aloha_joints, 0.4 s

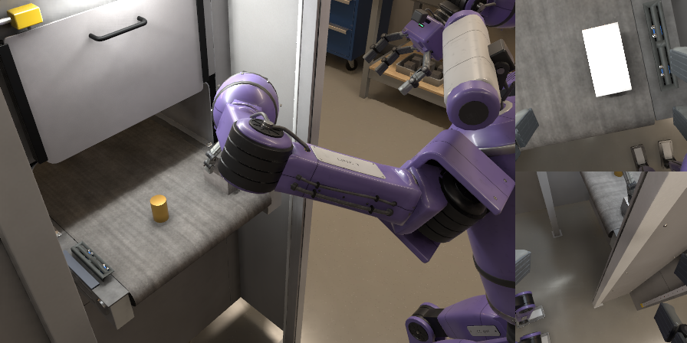R joints -16 106 85 140 -54 54 8, 370 -86 310, 33 66 -68, 88 -48 -4, 128. L joints -36 134 67 109 -86 61 56, 602 215 123, 35 -3 -94, -1 -100 3, 128. Torso joints 404. Camera -137 889 904, 53 -56 -64, -73 -69 -1
[-0.635, 2.334, 1.164, 1.909, -1.504, 1.062, 0.976, 1.00, -0.288, 1.853, 1.477, 2.452, -0.945, 0.940, 0.138, 1.00, 0.404]

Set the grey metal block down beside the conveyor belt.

[-0.585, 2.216, 1.181, 1.974, -1.448, 1.130, 0.911, 1.00, -0.285, 1.855, 1.479, 2.451, -0.945, 0.942, 0.141, 1.00, 0.404]
